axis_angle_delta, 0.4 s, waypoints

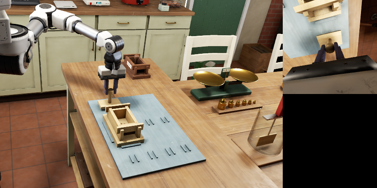R 634 -2 95, 0 0 -100, -99 11 0, 28. Base. Camera 139 -1009 748, 48 72 -50, 87 -49 12

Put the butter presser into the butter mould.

position: -0.2 -4.5 8.0; rotation: 0.05 0.04 1.00 20.7; gripper: 0.0
base: 0.0 0.0 0.0
